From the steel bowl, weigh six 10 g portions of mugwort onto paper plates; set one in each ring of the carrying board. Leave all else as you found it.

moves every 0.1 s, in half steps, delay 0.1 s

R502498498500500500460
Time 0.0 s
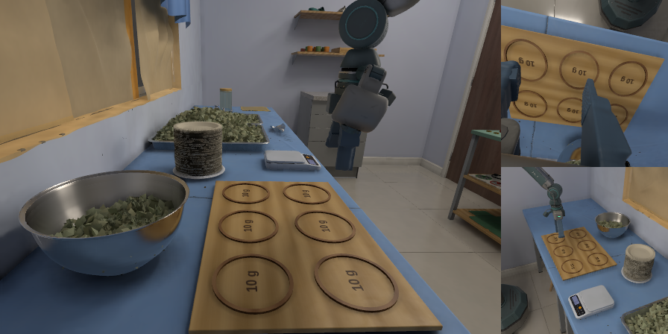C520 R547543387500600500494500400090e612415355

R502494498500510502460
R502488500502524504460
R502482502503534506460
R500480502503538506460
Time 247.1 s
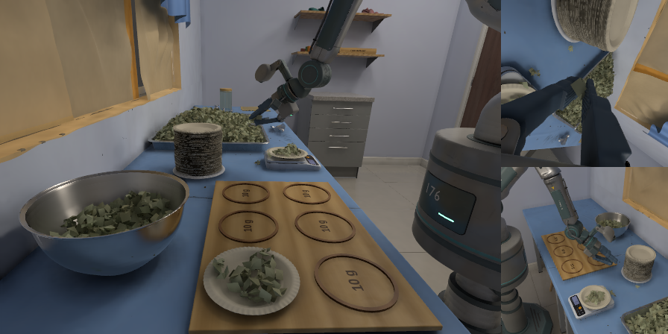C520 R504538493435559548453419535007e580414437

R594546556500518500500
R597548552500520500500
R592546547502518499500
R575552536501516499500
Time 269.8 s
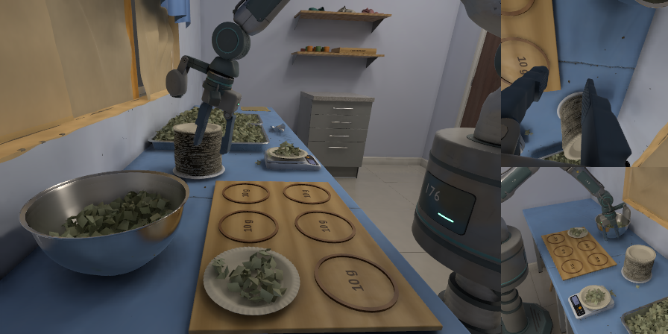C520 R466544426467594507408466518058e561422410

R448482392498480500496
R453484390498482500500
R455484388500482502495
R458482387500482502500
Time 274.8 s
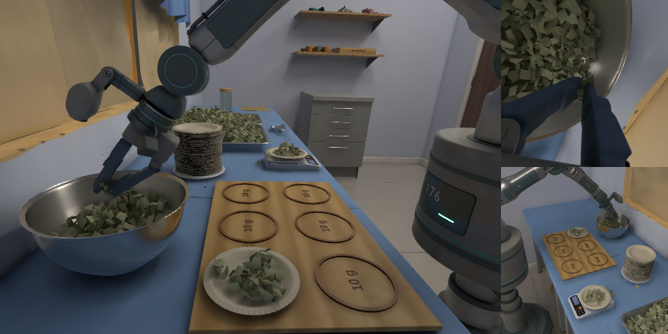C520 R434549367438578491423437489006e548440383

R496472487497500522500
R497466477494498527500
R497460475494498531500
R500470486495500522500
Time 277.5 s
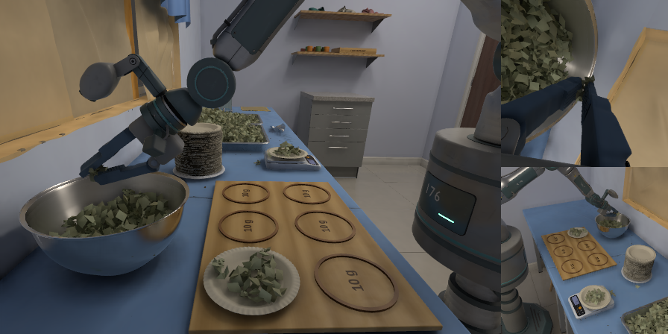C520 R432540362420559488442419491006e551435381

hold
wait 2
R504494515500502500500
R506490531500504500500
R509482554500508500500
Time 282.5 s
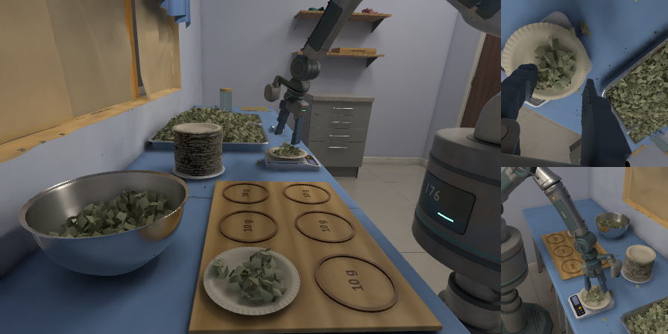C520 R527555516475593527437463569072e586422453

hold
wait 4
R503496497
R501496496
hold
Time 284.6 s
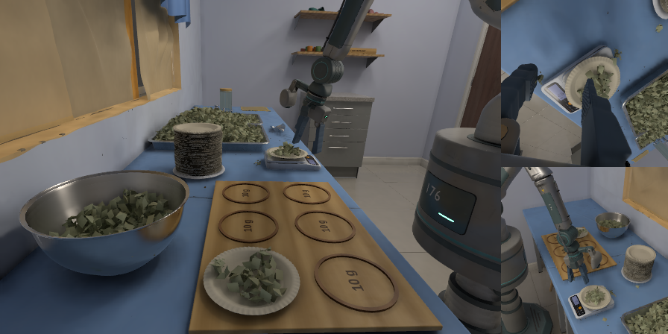C520 R541557492476594525434465566072e589413445

hold
hold
R457490483501492501500
R413484465501482501497
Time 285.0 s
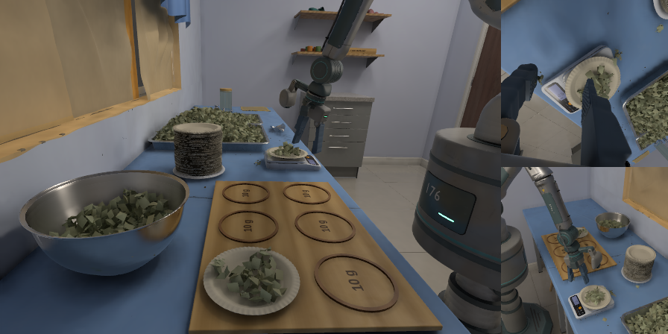C520 R541557492476594524434466567072e589413445

R386480450503478503500
R389482447503478503500
R393480441501478504500
R395480438501478504500
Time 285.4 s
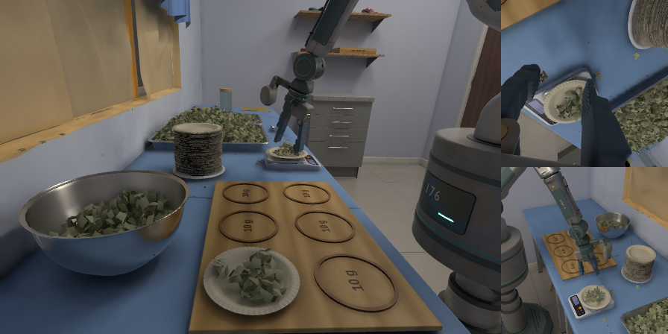C520 R522554484472593522426464557069e581414439

R398480431501480504500
R401482427502480503500
R403482424502480503500
R406482420500480504497
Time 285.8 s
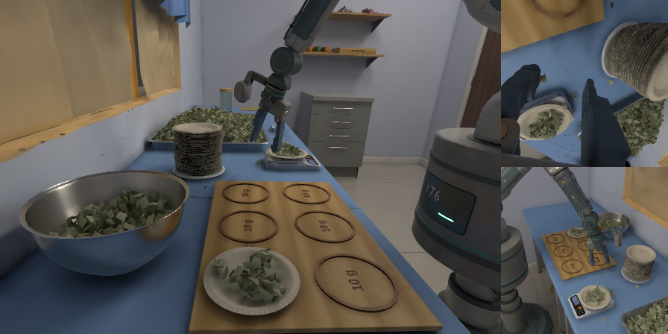C520 R501551471468593519419462546069e574416431

R410482416500480504500
R413482413500480504500
R418482410500480504500
R421482407500480504500
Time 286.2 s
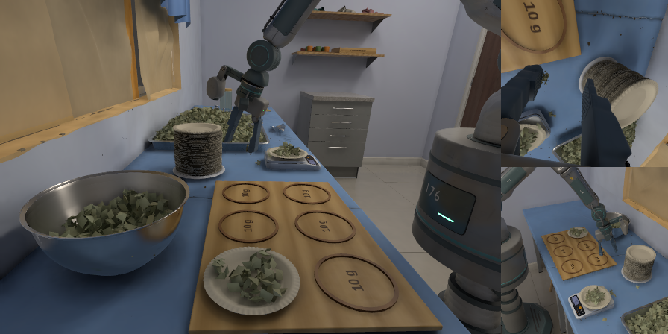C520 R482548455464592515415461534066e567419422

R424482404501480504500
R428482402501482504500
R431484399499482504500
R434482397499482504497
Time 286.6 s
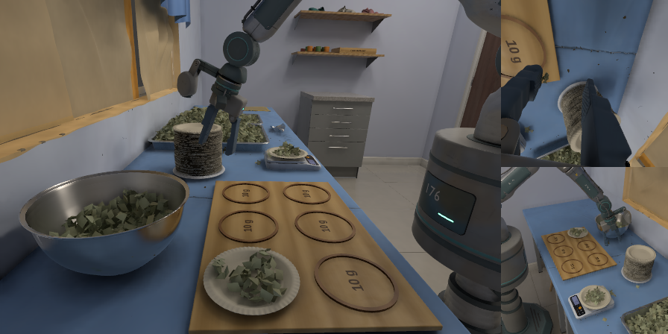C520 R467545436460591511412459522066e561422413

R437482393499482504500
R442484391501482504500
R445484389501482504500
R451482389499482504500
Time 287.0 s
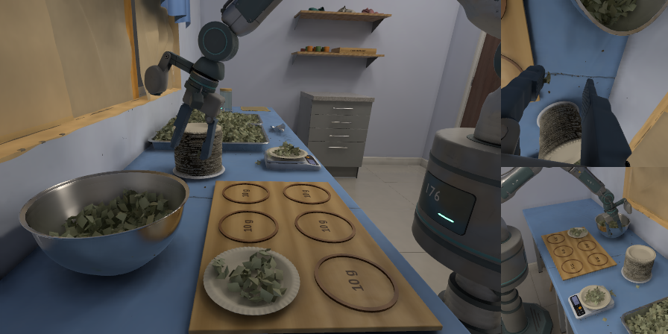C520 R454542415458590506410457511063e557426404

R454484386498482504500
R458484387498482504497
R459484384500482504500
R463484384500482504500
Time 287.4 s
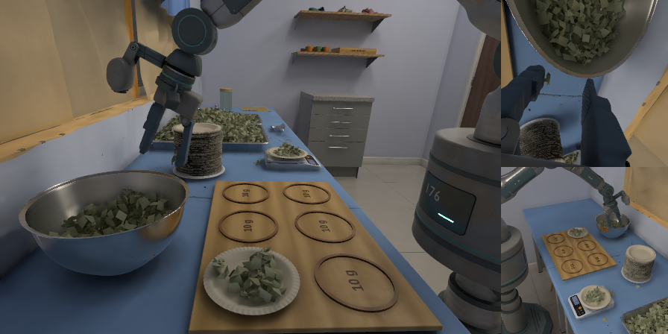C520 R444540393455590500410455500063e553430394

R469484381498482504500
R474494386498484504500
R481528412498488502500
R490564445500492502500
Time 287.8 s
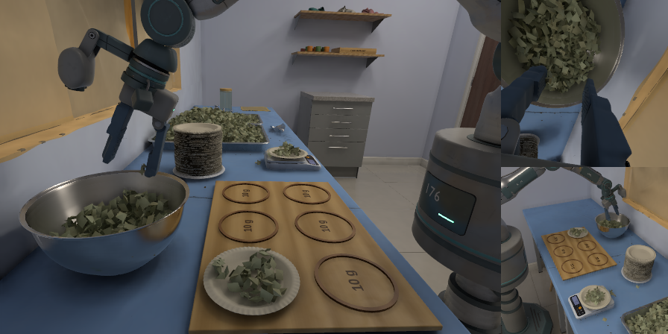C520 R437537370454589495412454490060e551435384

R497558477
hold
R504496501
hold
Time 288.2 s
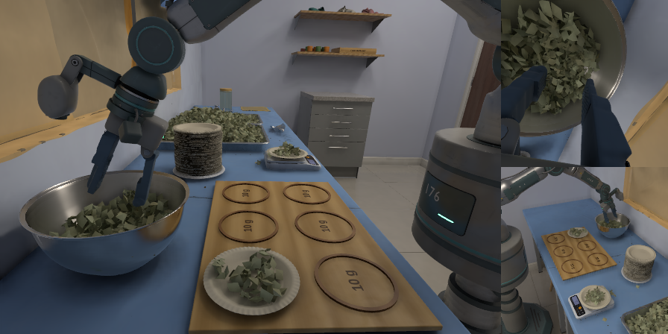C520 R435547362454588493413453487060e548443380

hold
hold
hold
R501496504
hold
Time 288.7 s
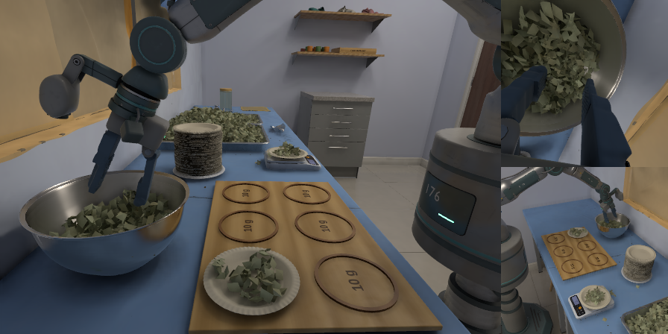C520 R436547362454588493413453487060e548442380

R501498504
hold
hold
hold
R508470531505498507500
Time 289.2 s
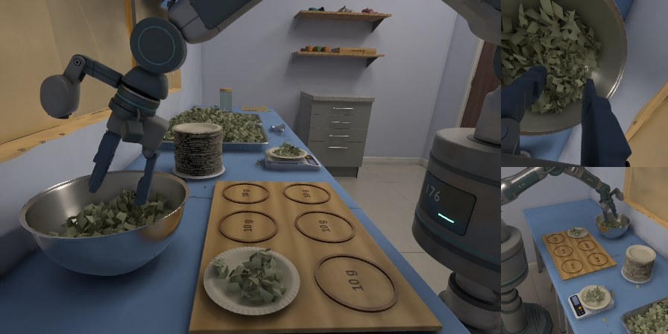C520 R435547362454588493413453487060e547443380

R511446566510498514496
R518446598512500516500
R525474611512500512494
R529494616513500508500
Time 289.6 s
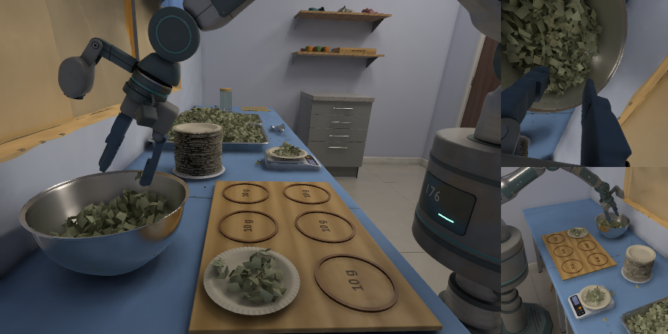C520 R437540373447585497417447484056e551434385

R531494616513500508500
R537490615511502508500
R541490613511502510496
R542490611509500509500
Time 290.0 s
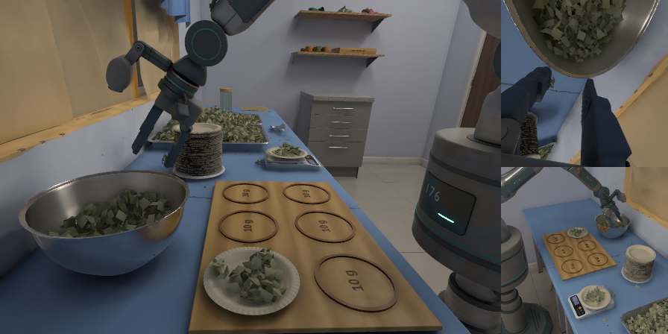C520 R443539396442581504420444479054e555427394

R545492609509500507500
R549490610509500507497
R554490606507500507495
R558490605507500509500
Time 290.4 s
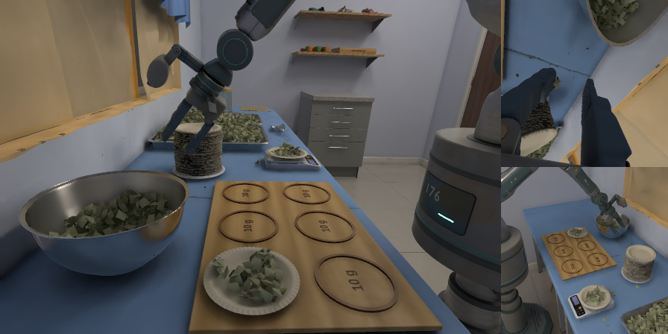C520 R451537418437577508424440475047e560421404

R559490603505500509500
R563490601503500506500
R566490595503502506495
R571490594503502508500
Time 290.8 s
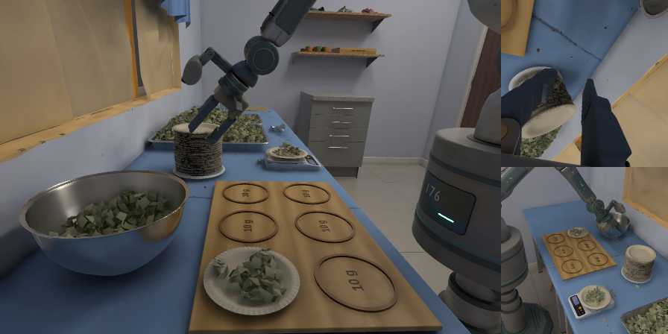C520 R463536439432573510427437473045e567417415

R574490590503502508500
R576490587501502508500
R579490585501502508495
R584490583499502508500
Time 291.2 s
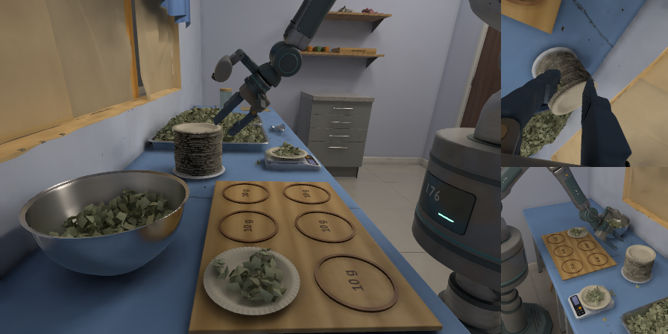C520 R477535457428569512431433473040e574413426

R587490579499504510500
R590492574499504510500
R591492571499504510493
R594490568497504510500
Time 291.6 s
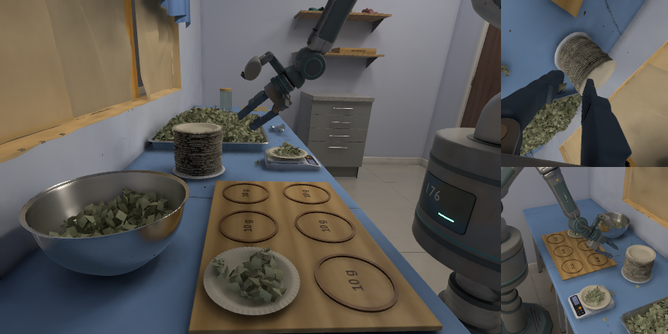C520 R494533474424564513435428475035e583411436

R597496565495506510500
R598508558494506510500
R599524555492504508497
R595540547490504508500
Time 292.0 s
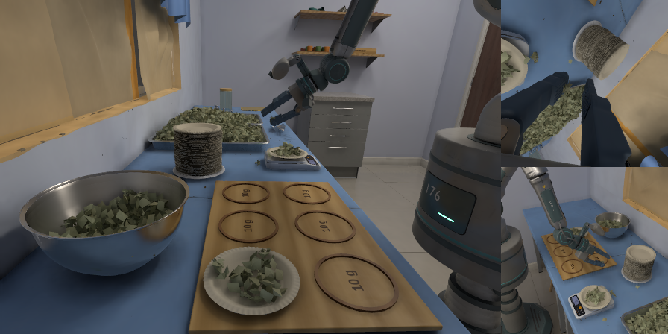C520 R513533487420559513440423479028e594411446

R594552542488504508500
R590560536486506510500
R590564533484506512495
R589564528482506513500
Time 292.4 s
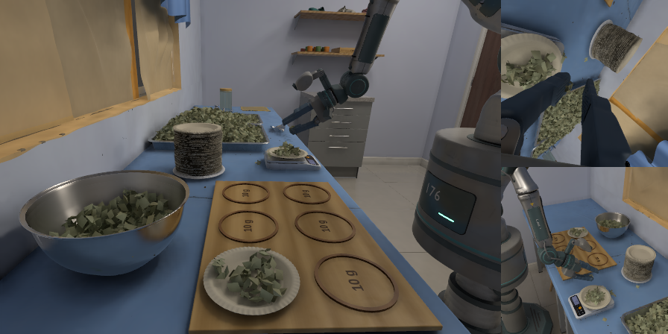C520 R531543496417555511444418487025e602419461

R591566526483504513500
R591564521485506515500
R587562519487506517500
R557538510491504511500
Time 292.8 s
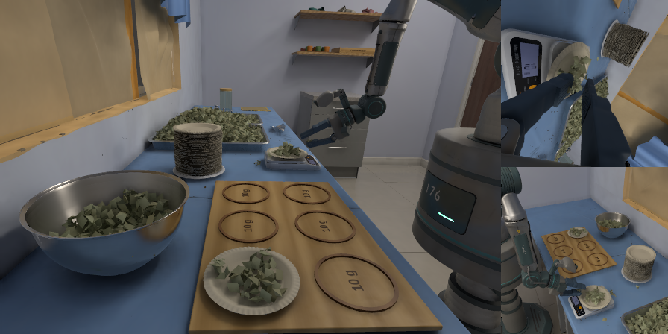C520 R549557502413548508452412499020e613433477

R522514502496502504497
hold
R498498498500500500497
R502498500
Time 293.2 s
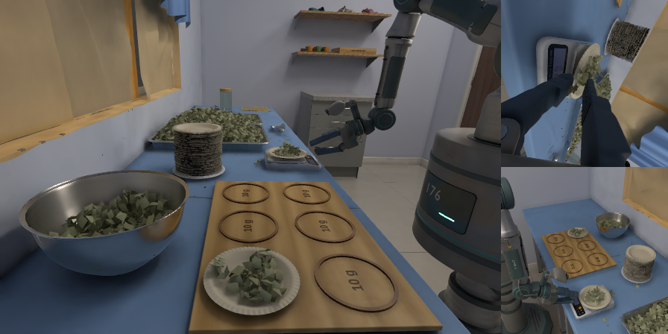C520 R556562504410544508457410504019e619440483

hold
hold
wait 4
R502496496
hold
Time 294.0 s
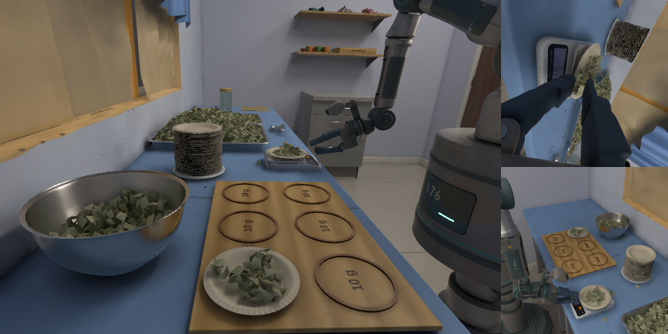C520 R556562504410544507457410504017e619441483

hold
hold
R492516499
R482532500
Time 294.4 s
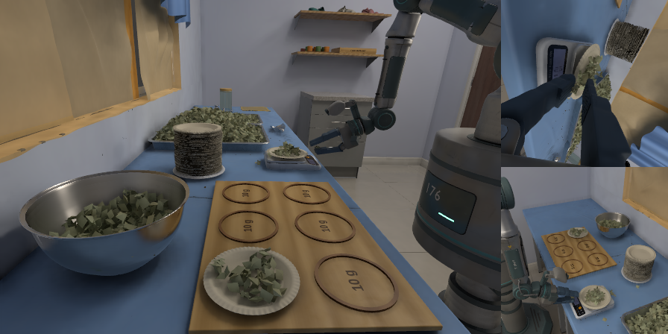C520 R556562503410544508457410504017e619440483

R474532500
R472514501
R472500501
R474496498
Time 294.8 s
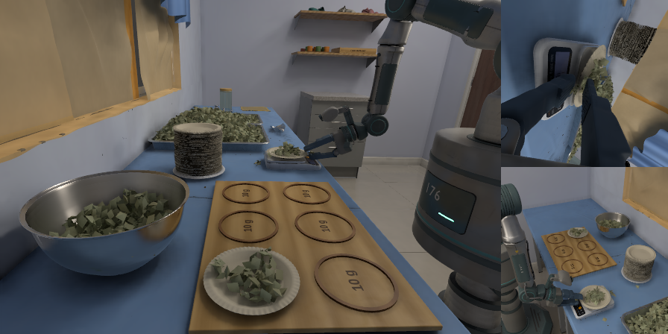C520 R550567504410544507457410504017e615446484

R484490501
R492486501
R492482501
R486484499
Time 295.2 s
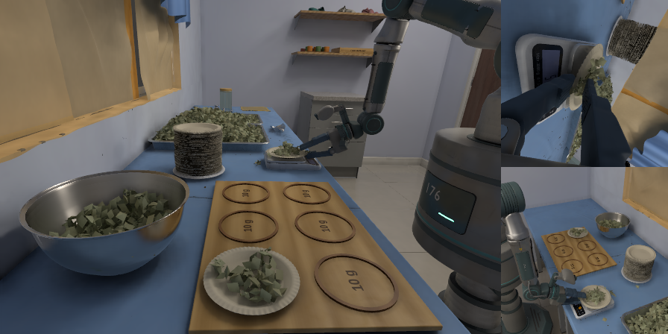C520 R547566504410544507456410504017e612445483

hold
hold
hold
R502496498500500500483
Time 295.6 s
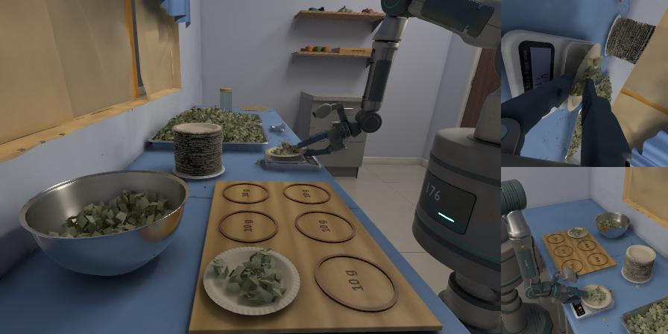C520 R545565504410544507456410504017e610444482

hold
hold
hold
hold
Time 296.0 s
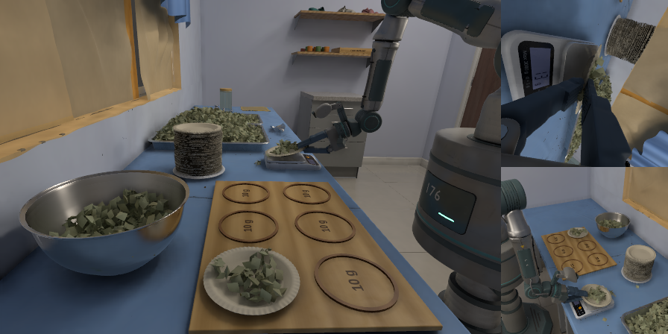C520 R545564504410544507456410504003e610443482

hold
hold
hold
hold
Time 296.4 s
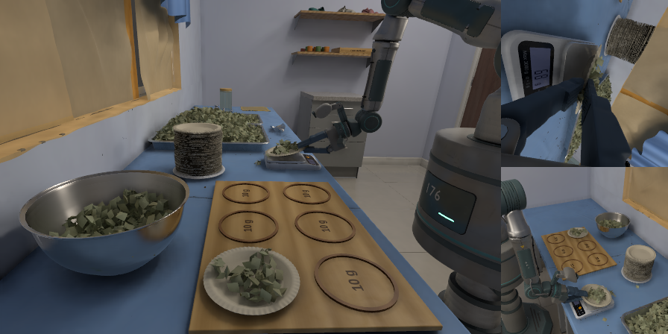C520 R545564504410544507457410504003e610443482

hold
hold
R502484500501500512500
R504468500502500526500
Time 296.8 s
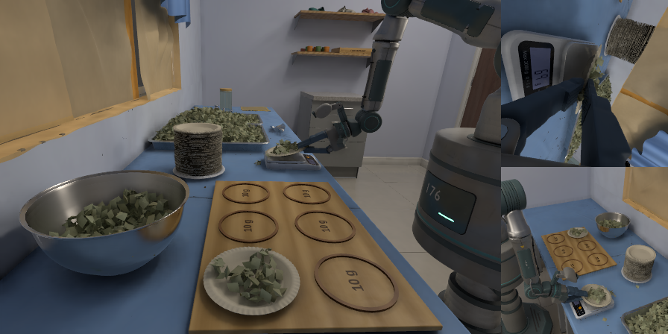C520 R545564504410543507457410504003e610443482

R506458497503500536500
R504458498505500536500
R502474498502500524500
hold
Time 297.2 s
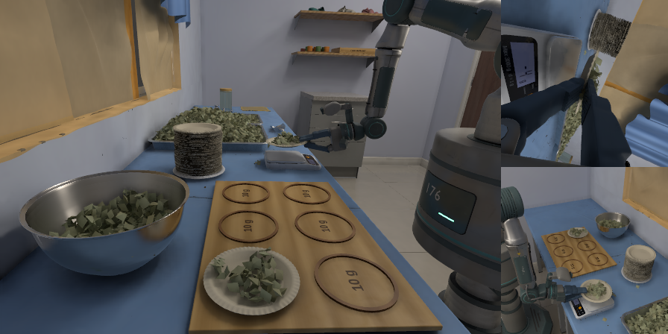C520 R546557504403523508477403502002e613448485

R502496498500500502500
hold
hold
hold
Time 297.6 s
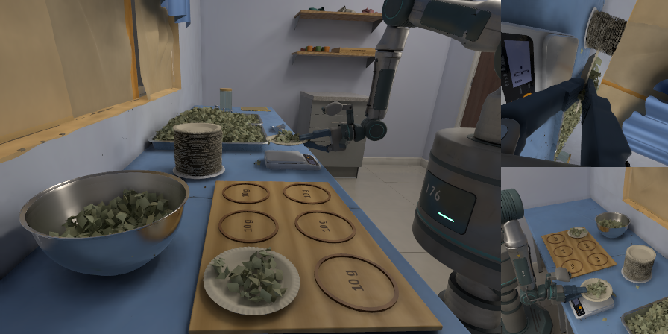C520 R546557504403521508479402502002e614450486

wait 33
R501488466500496500500
R498478432500494500500
R486472411500494498500
R473476410
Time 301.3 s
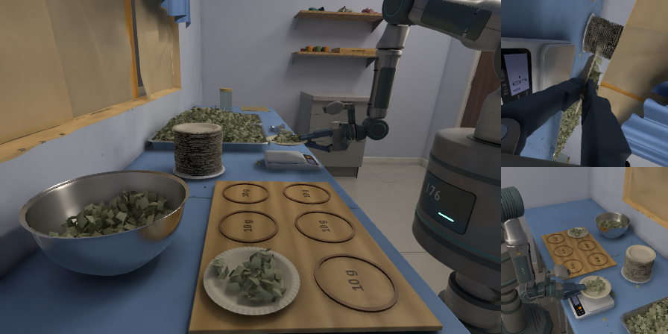C520 R545555498403521507479402502002e613447484

R458480411500498500500
R446482413500502502500
R442482414500504502500
R444482412500506500500
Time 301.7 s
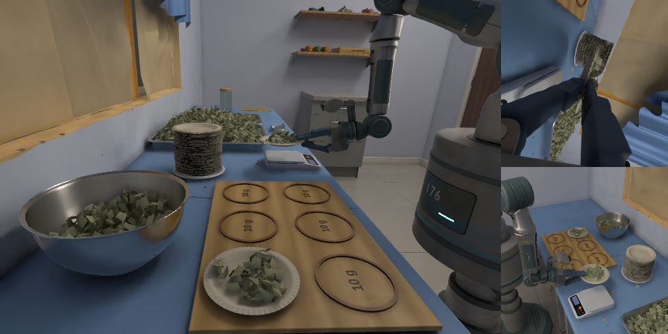C520 R538551481403522506478402501002e601443478

R447482408500506500500
R449482406500506500500
R454484404500506502500
R459484402500506502500
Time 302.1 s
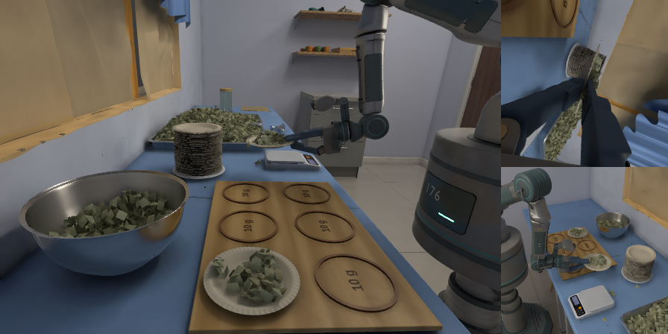C520 R526548463403523510477403503002e583440466

R464482400500506502500
R466482400502506502500
R471482399502508502500
R474482397500508500500
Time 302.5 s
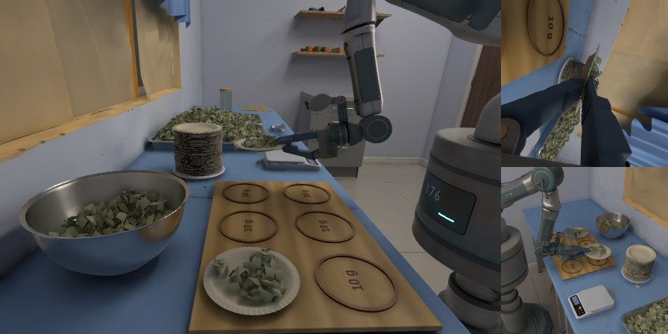C520 R519545444403522514478402503002e565439447

R480482394500508500500
R485482395500506500500
R494488393500506502500
R497492394500508502500
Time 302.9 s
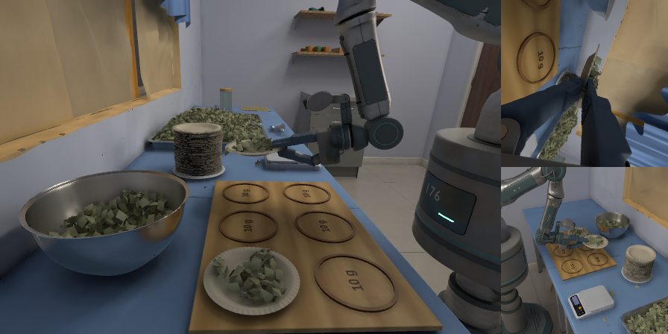C520 R514543423404523519478403504002e553437418

R506500392500508500500
R515504394500508500500
R525510397500508500500
R530514400
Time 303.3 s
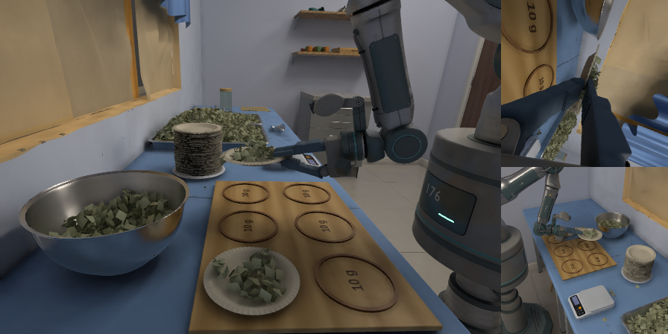C520 R515542402405522523479402506002e549438385

R536518401502506499500
R540520404500508500500
R546520406500508500500
R550520410500508500500
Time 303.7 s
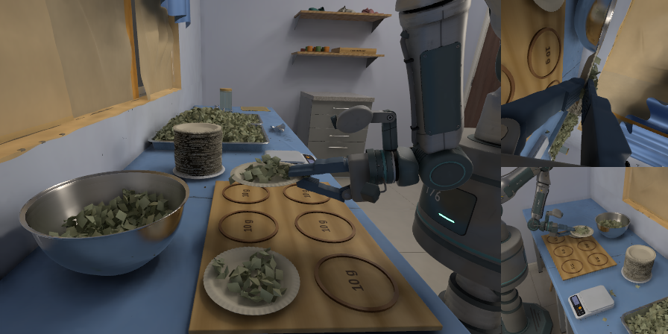C520 R521546382406522527479402506002e557442352

R557520413500508500500
R559520416500508500500
R563520417500508500500
R566522424500508500500
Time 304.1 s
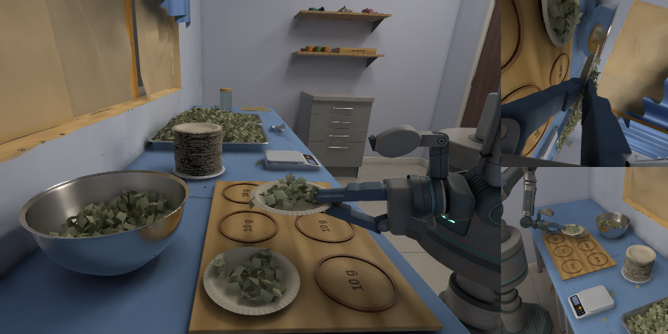C520 R532551364408521531480402507002e575446325

R571524427499508498500
R576522430499508498500
R579522434499508498500
R578522442500508500500
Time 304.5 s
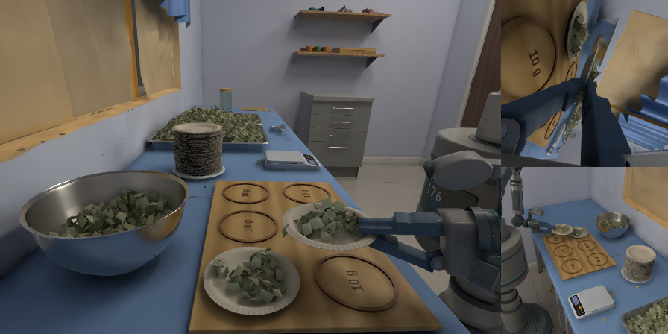C520 R546555348409522536480402508002e597449308

R550514463
R520504487
hold
hold
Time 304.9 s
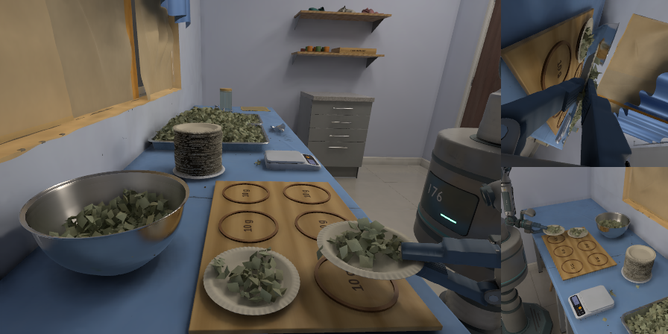C520 R557559340411521540480402509002e610452302

hold
hold
hold
R500498504
